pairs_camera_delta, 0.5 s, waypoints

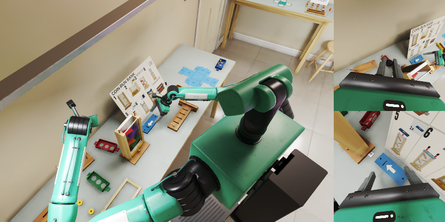R -82 29 1350, -56 66 50, -34 -74 59, 85. L -359 49 957, -23 -3 97, 94 -28 21, 19. Base. Camera 1936, -1 -63 -78

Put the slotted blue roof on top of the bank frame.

R: position x=-1 y=+0 z=+0 | L: position x=+0 y=+0 z=+0 grip=-19 | base forward=+2 left=-54 turn_left=+5.1
